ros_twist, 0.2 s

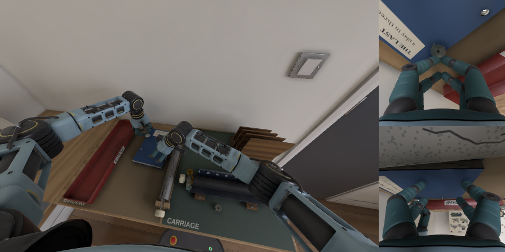R 438 218 45, 6 58 -81, -99 11 0, 65, tips 18 -38 131, 19 43 131, -19 38 131, -19 -38 131. L 547 335 36, 6 6 -100, -71 70 0, 0, tips 18 5 127, 19 -9 129, -19 -6 128, -19 6 128. Base. Camera 133 16 586, 67 11 -74, 16 -99 0

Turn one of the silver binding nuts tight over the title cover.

right_twist: {linear: {x: -0.002, y: -0.002, z: 0.002}, angular: {x: 0.00, y: 0.00, z: 0.00}}
right_gripper: {position: 0.063}
right_thumb: {thumb_x: 0.000, thumb_y: 0.000, thumb_z: 0.000}
right_index: {index_x: 0.000, index_y: -0.005, index_z: 0.000}
right_middle: {middle_x: 0.000, middle_y: 0.000, middle_z: 0.000}
right_ring: {ring_x: 0.000, ring_y: 0.000, ring_z: 0.000}
left_twist: {linear: {x: 0.012, y: -0.039, z: 0.000}, angular: {x: 0.00, y: 0.02, z: -2.18}}
left_gripper: {position: 0.000}
left_thumb: {thumb_x: 0.000, thumb_y: 0.023, thumb_z: 0.011}
left_index: {index_x: 0.000, index_y: -0.027, index_z: 0.016}
left_middle: {middle_x: 0.000, middle_y: -0.027, middle_z: 0.014}
left_ring: {ring_x: 0.000, ring_y: 0.032, ring_z: 0.015}
cmd_vel: {linear: {x: 0.000, y: 0.000}, angular: {z: 0.00}}
